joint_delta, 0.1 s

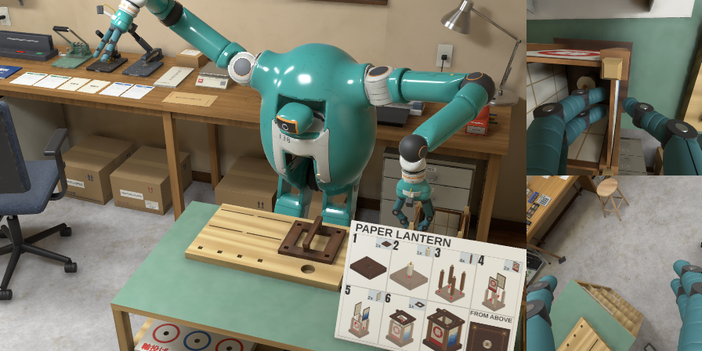R joints 41 120 1 97 -82 87 -25, 405 -522 525, 59 -29 -75, -68 -68 -28, 126, tips 0 -75 146, 12 74 147, -12 74 147. L joints 92 94 -90 104 -82 79 -59, 412 445 172, -1 9 -100, 4 -99 -9, 17, tips 0 18 145, 12 -16 146, -12 -17 146. Torso joints 482. Base. Camera 1924 715 1221, -78 -37 -51, -41 91 -3

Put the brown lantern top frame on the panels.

R501499499500500500500500 L513506510498509522496502t500502500i500497500m500498500 B500500500
